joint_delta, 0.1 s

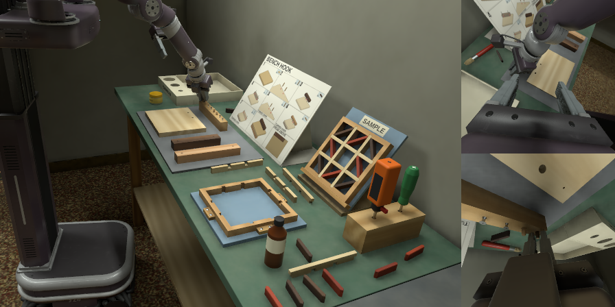R joints -32 84 29 29 -122 -17 -80, 535 166 66, 27 45 -85, -86 51 0, 12. L joints 24 25 51 99 94 42 8, 407 182 244, 37 -56 -74, -83 -56 1, 75. Torso joints 903. Base. Camera 335 -1444 637, 18 87 -45, 98 -17 6

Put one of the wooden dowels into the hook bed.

R500499503498502501497488 B500500500
